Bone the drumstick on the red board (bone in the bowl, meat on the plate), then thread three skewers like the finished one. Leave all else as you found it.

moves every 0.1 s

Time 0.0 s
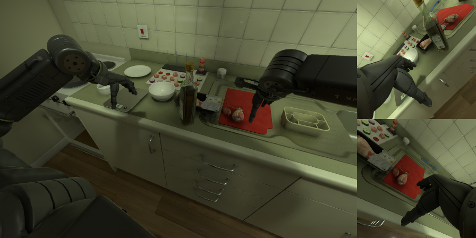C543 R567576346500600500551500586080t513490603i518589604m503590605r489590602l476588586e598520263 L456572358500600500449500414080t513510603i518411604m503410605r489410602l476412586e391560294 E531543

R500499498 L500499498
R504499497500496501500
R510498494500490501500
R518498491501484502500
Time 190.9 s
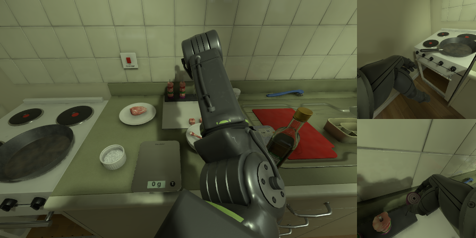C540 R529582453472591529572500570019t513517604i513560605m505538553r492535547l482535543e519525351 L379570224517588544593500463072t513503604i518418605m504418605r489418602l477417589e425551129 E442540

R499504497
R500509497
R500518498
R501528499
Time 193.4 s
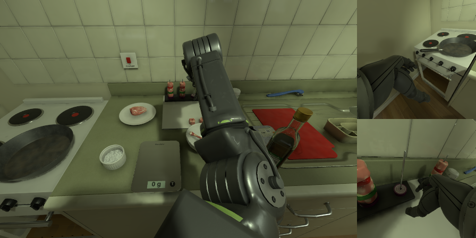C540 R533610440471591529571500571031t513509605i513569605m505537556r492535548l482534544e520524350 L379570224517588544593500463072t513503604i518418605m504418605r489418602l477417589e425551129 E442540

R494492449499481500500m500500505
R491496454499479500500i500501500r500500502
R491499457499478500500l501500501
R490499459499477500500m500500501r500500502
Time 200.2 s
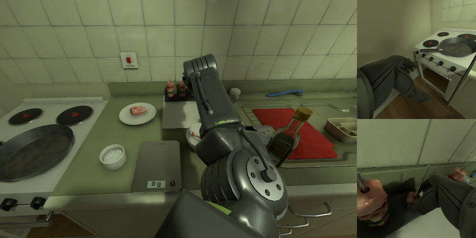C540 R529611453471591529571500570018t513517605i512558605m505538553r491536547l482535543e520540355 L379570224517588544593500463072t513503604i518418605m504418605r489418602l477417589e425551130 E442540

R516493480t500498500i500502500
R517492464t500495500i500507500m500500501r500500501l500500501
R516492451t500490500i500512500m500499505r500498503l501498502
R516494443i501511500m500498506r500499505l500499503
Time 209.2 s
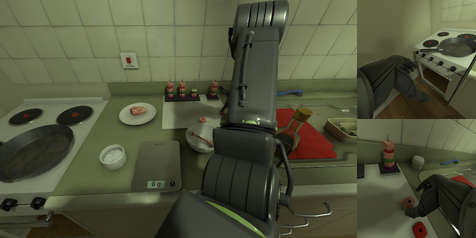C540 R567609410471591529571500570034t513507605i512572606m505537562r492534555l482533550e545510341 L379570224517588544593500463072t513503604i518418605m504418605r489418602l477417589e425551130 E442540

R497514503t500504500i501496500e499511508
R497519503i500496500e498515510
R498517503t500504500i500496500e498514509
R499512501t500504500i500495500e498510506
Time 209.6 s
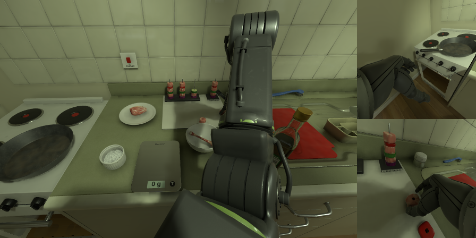C540 R566616411471592528571500570028t513511605i513567606m505537562r492534555l482533550e544514344 L379570224517588544593500463072t513503604i518418605m504418605r489418602l477417589e425551129 E442540

R500506500t500504500i500495500e499506504
R500502499t500504500i500494500e500503502
Rt500504500i500494500e500501501
Rt500504500i500494500
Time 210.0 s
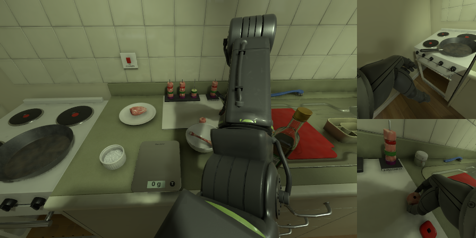C540 R565617411471591529571500570020t513516605i513560606m505537562r492534555l482533550e544516345 L379570224517588544593500463072t513503604i518418605m504418605r489418602l477417589e425551130 E442540

Rt500504500i500494500
Rt500503499i500496499
Rt500508498i501492498m500500498r500500498l500500499
Rt500510498i501492498m500500497l501500498
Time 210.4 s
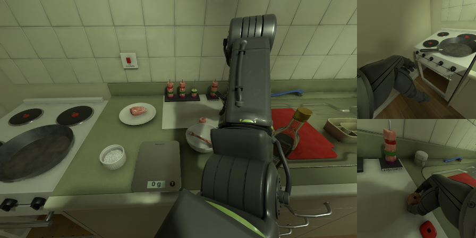C540 R565617411471591529571500570018t513517604i513558605m505537561r492534554l482533549e544516345 L379570224517588544593500463072t513503604i518418605m504418605r489418602l477417589e425551130 E442540

R500497499t500511498i501491498r500500497
R499482501i501490498m500500497l501500498
R496466504r500500498l500500498
R488453513t501510498m500500497r500500498l500500498
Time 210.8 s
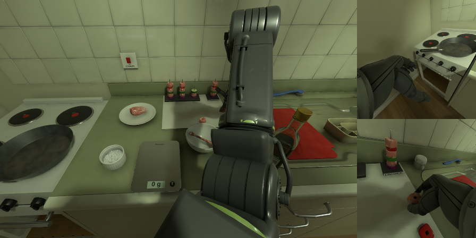C540 R565612412471591529571500570017t512517604i513558606m506537558r492534552l483533547e543513343 L379570224517588544593500463072t513503604i518418605m504418605r489418602l477417589e425551129 E442540

R479451523r500500498l500500498
R470453534m500500497r500500498
R465458540t501510498i501489497r500500498l500501498
R463462543t501512498i501488497m500500498r500500498
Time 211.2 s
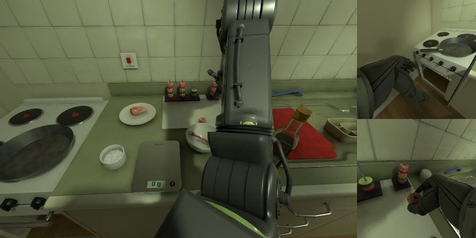C540 R554594424472592528572500570017t513518604i512558605m506537555r492534549l482534544e537506340 L379570224517588544593500463072t513503604i518418605m504418605r489418602l477417589e425551130 E442540

R463464543m500500498r500501498
R463463543i502488497m500501498l500501499
R462465543e478515511
R460473545e477525517
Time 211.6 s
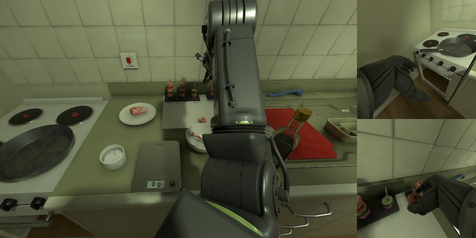C540 R543583438472592528572501570017t513518604i512557605m506538553r492535548l482535543e530509342 L379570224517588544593500463072t513503604i518418605m504418605r489418602l477417589e425551130 E442540

R459485545r499501499e479536522
R467497538
R477505527
R488506514
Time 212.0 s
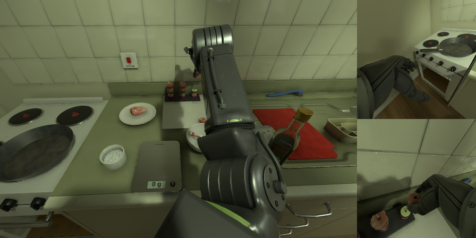C540 R530581452472592528571501570017t513518604i512557605m506538553r491535547l482535543e524521349 L379570224517588544593500463072t513503604i518418605m504418605r489418602l477417589e425551129 E442540

R496504505
hold
R501499499
hold
hold
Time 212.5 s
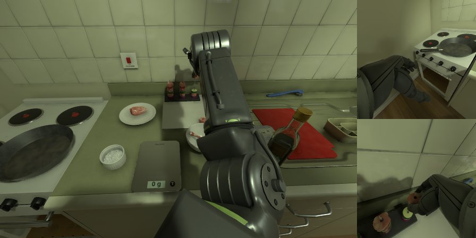C540 R529582453471591529571500570017t513518604i512557605m506538553r491535547l482535543e524524351 L379570224517588544593500463072t513503604i518418605m504418605r489418602l477417589e425551129 E442540

R500500498
R500501498
R500503498
R500508498
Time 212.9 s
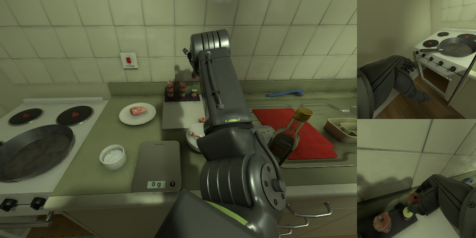C540 R528582453471591529571500570017t513518604i512557605m506538553r491535547l482535543e523524350 L379570224517588544593500463072t513503604i518418605m504418605r489418602l477417589e425551129 E442540

R500516498
R500525499
R501533499
R501539499
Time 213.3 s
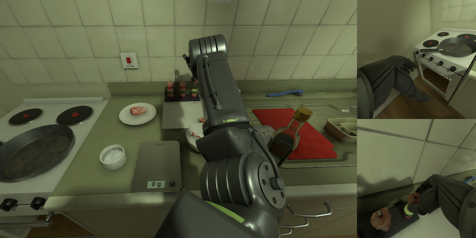C540 R528589453472592529571500570017t513518604i512557605m506538553r491535547l482535543e523528352 L379570224517588544593500463072t513503604i518418605m504418605r489418602l477417589e425551129 E442540

R501537498
R501530498
R501517498
hold
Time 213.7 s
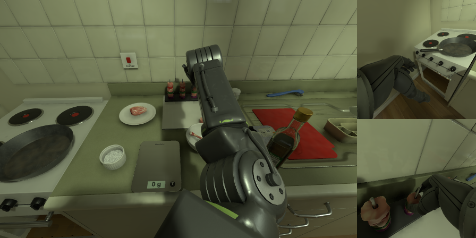C540 R528601453472592529571500570017t513518604i512557605m506538553r491535547l482535543e522534353 L379570224517588544593500463072t513503604i518418605m504418605r489418602l477417589e425551129 E442540

hold
R501499499
hold
hold
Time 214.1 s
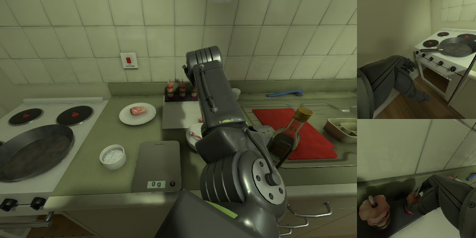C540 R528602453471591529571500570017t513518604i512557605m506538553r491535547l482535543e522534354 L379570224517588544593500463072t513503604i518418605m504418605r489418602l477417589e425551129 E442540

Rt500509499i501491498
R500500499t500503499i500497499
Rt500499500i500501500
R502498497t500499500i500501500
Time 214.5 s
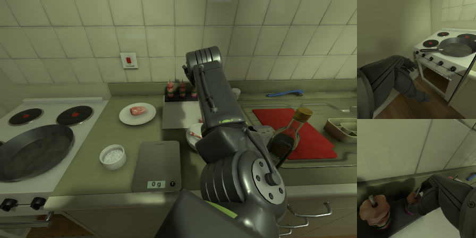C540 R528602453471591529571500570019t513516604i512559605m506538553r491535547l482535543e522534354 L379570224517588544593500463072t513503604i518418605m504418605r489418602l477417589e425551129 E442540

R508496490t500498500i500502500
R515493481t500498500i500502500
R517494466t500495500i500507500m500500501r500500501l500500501
R517495454t500491500i500511500m500499505r500498503l500499503
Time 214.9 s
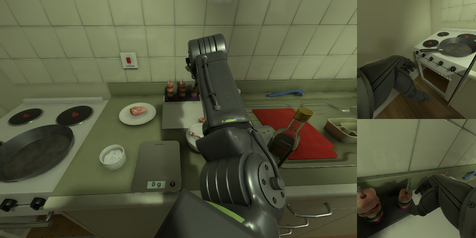C540 R533601446471591529571500570025t513513604i512564606m506538553r491535548l482535544e522527351 L379570224517588544593500463072t513503604i518418605m504418605r489418602l477417589e425551129 E442540

R519499447t500494500m500498506r500499505
R524503445i500505500m500499506r500499503l501498503
R530506447m500500505r500500502l501499503
R535508449r500500502
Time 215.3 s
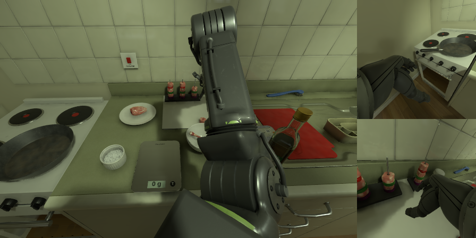C540 R541602428471591529571500570033t512508604i512571606m506536561r491534552l482533548e523513345 L379570224517588544593500463072t513503604i518418605m504418605r489418602l477417589e425551130 E442540

R538508451
R538509451r500500502l500500502e525483488
R538509451m500500501r500500502e528486488
R538509450e529488488
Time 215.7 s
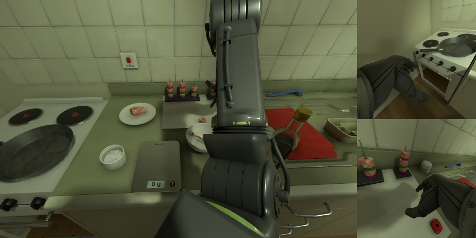C540 R554605411471591529571500570033t512508604i512571606m506537562r491534555l482533550e532507341 L379570224517588544593500463072t513503604i518418605m504418605r489418602l477417589e425551130 E442540

R538509451r500500501e525491490
R536509453e517495494
R529511462e507501500
R520512473e500506505
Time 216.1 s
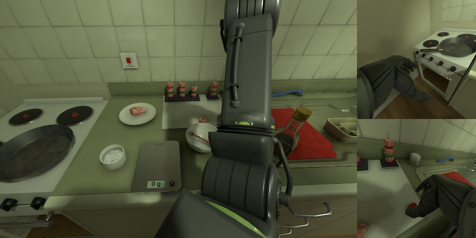C540 R565608397471591529571500570033t512508604i512571606m506537562r491534555l482533550e538505339 L379570224517588544593500463072t513503604i518418605m504418605r489418602l477417589e425551130 E442540

R512509485
hold
hold
hold
hold
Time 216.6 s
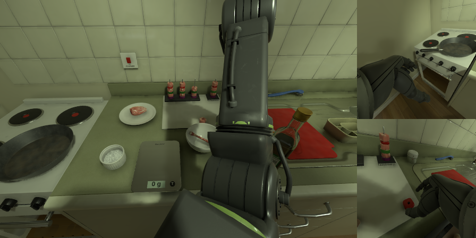C540 R568610393471591529571500570033t512508604i512571606m506537562r491534555l482533550e538506340 L379570224517588544593500463072t513503604i518418605m504418605r489418602l477417589e425551130 E442540

R499507501t500503500i500498500
R497515503t500505500i500496500
R496519503t500505500
R497517503t500504500i500495500
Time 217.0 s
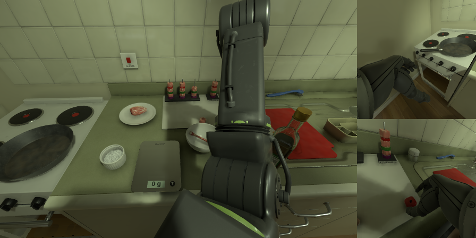C540 R567614394471591529571500570028t513512604i512568606m506537562r491534555l482533550e538510342 L379570224517588544593500463072t513503604i518418605m504418605r489418602l477417589e425551130 E442540

R499512501t500504500i500495500
R500507500t500504500i501495500
Rt500504500i501494500
Rt500504500i500494500
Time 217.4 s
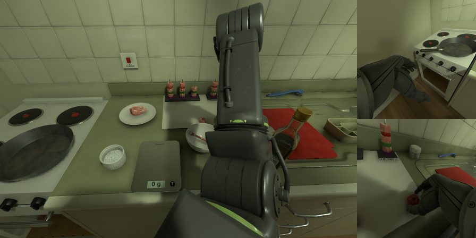C540 R566617395471591529571500570020t513516605i513562606m506537562r491534555l482533550e537513344 L379570224517588544593500463072t513503604i518418605m504418605r489418602l477417589e425551130 E442540

Rt500504500i500494500
Rt500501500i500498500
Rt500505499i501494498m500500499
Rt500510498i501490497m500500497r500500498l501500498
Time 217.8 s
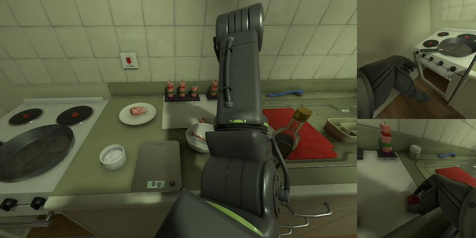C540 R566617395471591529571500570018t513517605i513559606m506537562r491534555l482533550e537513344 L379570224517588544593500463072t513503604i518418605m504418605r489418602l477417589e425551130 E442540

Rt501512497i502488497
R501497500m500500497r500500497
R500483501t501512497i501488497m500500497l501500498
R497466505r500500498
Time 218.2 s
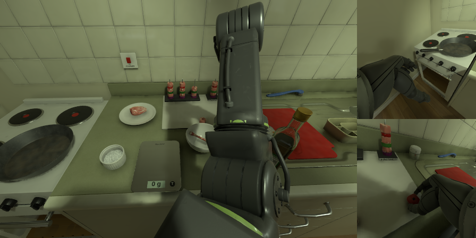C540 R566616395471591529571500570016t512519604i513558605m506537558r492534552l483533548e537512343 L379570224517588544593500463072t513503604i518418605m504418605r489418602l477417589e425551130 E442540

R489455516m500500497r500500498l500500498e485472481
R481454529e484475482
R474459541m500500497r500500498l500500498e486483487
R469465548e491491493
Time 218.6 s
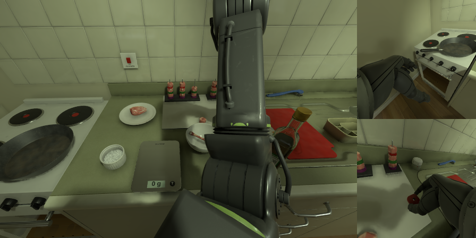C540 R561601404472592529571500570015t512519604i512558605m506537555r492534550l482533546e533503338 L379570224517588544593500463072t513503604i518418605m504418605r489418602l477417589e425551130 E442540

R468469551m500500498r500501498l500501498
R467470552
R467470552
R467470551m500501499r500501499l500501499
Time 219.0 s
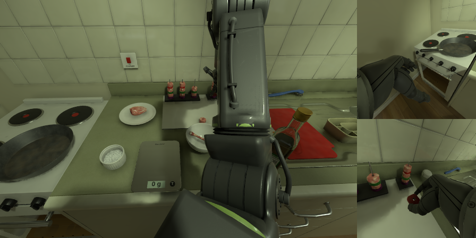C540 R549591422472592528571501570015t512519604i512558605m506537553r492535549l482534544e531503337 L379570224517588544593500463072t513503604i518418605m504418605r489418602l477417589e425551130 E442540

R467471551
R467472552e495522517
R466479553
R466489552t501511498r500501499
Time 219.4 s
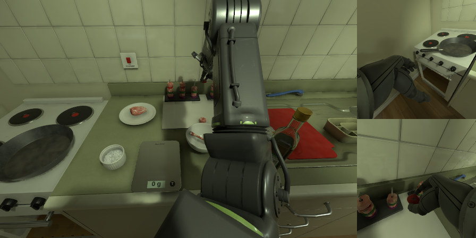C540 R537581440472592528572501570016t512519604i512558605m506538553r492535548l482535543e530510343 L379570224517588544593500463072t513503604i518418605m504418605r489418602l477417589e425551130 E442540

R472500543
R481507531
R491507516e490525512
R497503506e493513506
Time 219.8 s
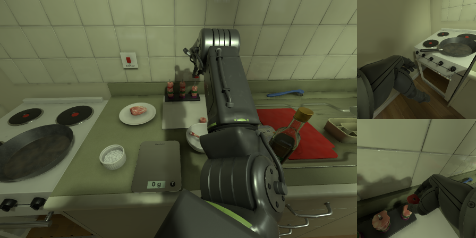C540 R529582452472592528572501570016t512519604i512557605m506538553r492536547l482535543e527523350 L379570224517588544593500463072t513503604i518418605m504418605r489418602l477417589e425551129 E442540

Re496504502
hold
hold
R500501498
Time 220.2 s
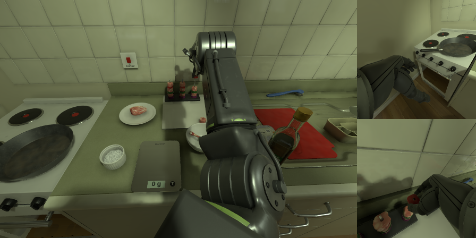C540 R528582453471591529571500570016t512519604i512557605m506538553r492536547l482535543e526524351 L379570224517588544593500463072t513503604i518418605m504418605r489418602l477417589e425551129 E442540

R500502498
R500504498
R500509498e493504502
R501519498e489510504
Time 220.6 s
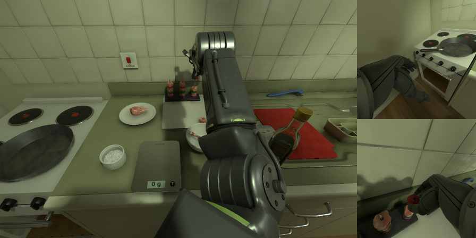C540 R528584453471591529571500570016t512519604i512557605m506538553r492536547l482535543e526524351 L379570224517588544593500463072t513503604i518418605m504418605r489418602l477417589e425551129 E442540

R501529498
R501533499
R501532499
R501521499
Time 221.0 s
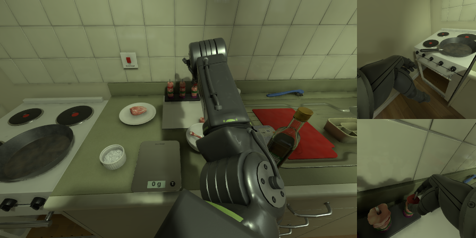C540 R528595453471591529571500570016t512519604i512557605m506538553r492536547l482535543e523529352 L379570224517588544593500463072t513503604i518418605m504418605r489418602l477417589e425551129 E442540

R501510498
hold
hold
hold
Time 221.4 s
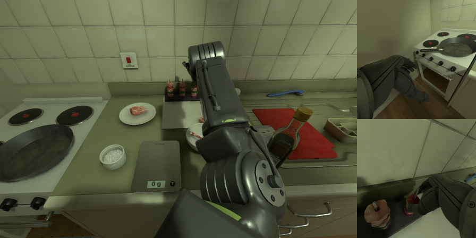C540 R528597453471591529571500570016t512519604i512557605m506538553r492536547l482535543e523531353 L379570224517588544593500463072t513503604i518418605m504418605r489418602l477417589e425551130 E442540

Rt501509498i502491498
R501501499t500503500i500497500
R501500499t500499500i500501500
R502499498t500499500e495500500
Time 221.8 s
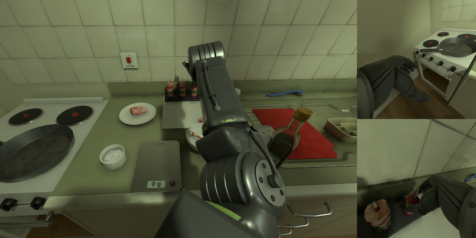C540 R528597453471591529571500570018t512517604i512559605m506538553r492536547l482535543e523531353 L379570224517588544593500463072t513503604i518418605m504418605r489418602l477417589e425551130 E442540

R508497491t500498500i500502500
R515494480t500498500i500502500
R517493466t500494500i500506500m500500501r500499501l500500501
R515495453t500490500i500511500m500499505r500500503l501498502
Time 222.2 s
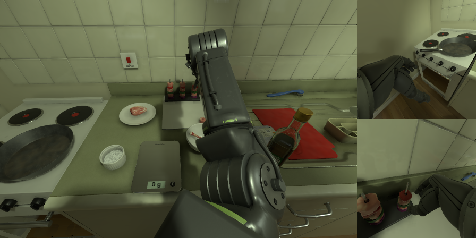C540 R533596445471591529571500570024t512514604i512563605m506538553r492536548l482535543e522524350 L379570224517588544593500463072t513503604i518418605m504418605r489418602l477417589e425551129 E442540

R510501444500497500500t500492500m500498506r500499503l500499504
R507506440500493500500m500499506r500499506l500499503
R505511439499489500500m500500505
R505514439499487500500r500499504l500500501
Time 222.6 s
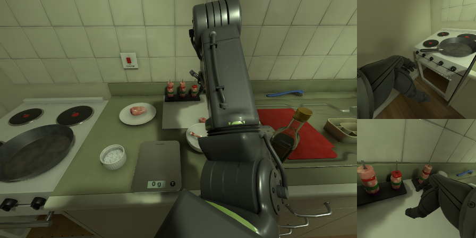C540 R535599425469591527565500576034t512507604i512571605m506536561r492534554l482533547e524510343 L379570224517588544593500463072t513503604i518418605m504418605r489418602l477417589e425551130 E442540

R505515439499486500500l500500501
R505516439499487500500
R504516440499489500500r500500501l500500501
R503515442499492500500l501500503
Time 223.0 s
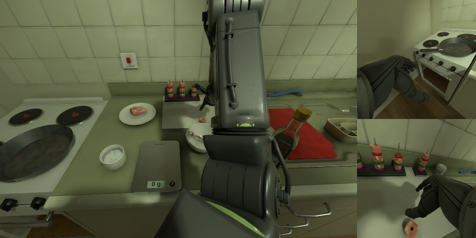C540 R537604404466591522554500584034t512507604i512571605m506536562r492534555l482533548e529503338 L379570224517588544593500463072t513503604i518418605m504418605r489418602l477417589e425551130 E442540

R503516452
R502515465m499500501
R502511481
R502506492
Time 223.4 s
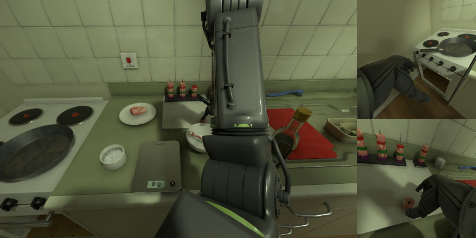C540 R537609393465591521552500586034t512507604i512571605m505536562r492534556l482533550e529502337 L379570224517588544593500463072t513503604i518418605m504418605r489418602l477417589e425551130 E442540

hold
hold
hold
R498507500t500503500i500497500
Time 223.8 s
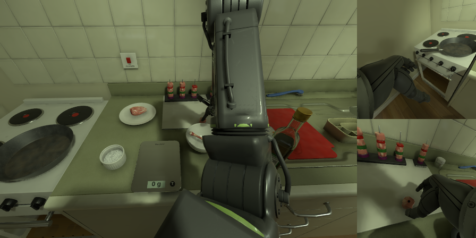C540 R537609393465592520552501586034t512507604i512571605m505536563r492534556l482533550e529502337 L379570224517588544593500463072t513503604i518418605m504418605r489418602l477417589e425551130 E442540

R496515502t500505500i500495500
R496519503t500505500
R497518503t500505500i500495500
R498512501t500504500i500495500
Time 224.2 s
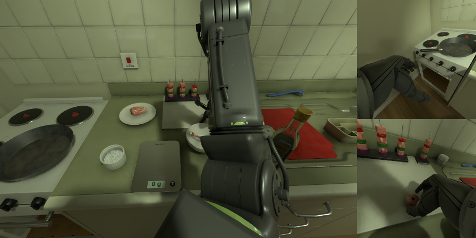C540 R536616394465592520552501586026t513513604i512565605m505536563r492534556l482533550e527507341 L379570224517588544593500463072t513503604i518418605m504418605r489418602l477417589e425551129 E442540

R499507499t500504500i500495500
R500502499t500504500i500495500e503503502
Rt500504500i500495500
Rt500504500i500495500
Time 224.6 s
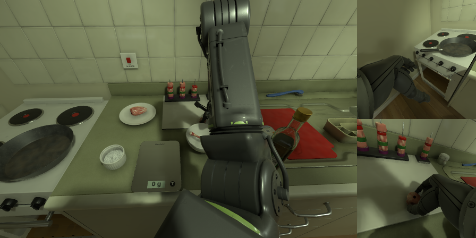C540 R536617394465592520552501586019t513516604i513561606m505536562r492534556l482533550e527509342 L379570224517588544593500463072t513503604i518418605m504418605r489418602l477417589e425551130 E442540

Rt500499500i500497500
Rt500504499i500495499m500500499l500500499
R501497500t500509499i501491498m501500498r500500498l500500498
R501485501t501513498i502489497m501500497
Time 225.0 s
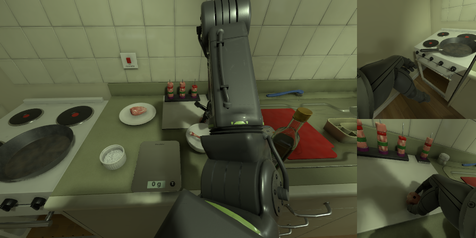C540 R536617394465592520552501586018t513517604i513559605m505536561r492534555l482533549e527509342 L379570224517588544593500463072t513503604i518418605m504418605r489418602l477417589e425551130 E442540

R500470504m500500497r500500497l500500498
R499458514500502500500t501513497i502488497m500500497l501500498
R497454526500504500500i501488497m500500497r500500498
R496457539500506500500r500500498l500500498
